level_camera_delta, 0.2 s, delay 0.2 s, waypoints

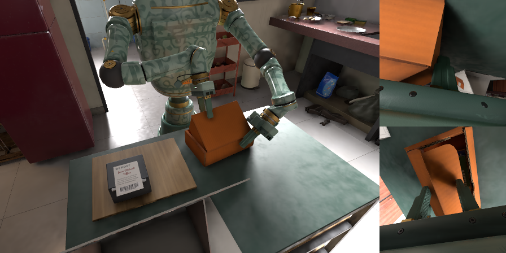R 56 451 660, 18 90 -39, -38 43 82, 46. L 193 541 586, -66 70 -27, 40 2 -92, 0. Base. Camera 1412, -1 61 79, 100 2 0

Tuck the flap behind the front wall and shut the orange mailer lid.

R498518502488500495499 L501501500500500500500 B500501500
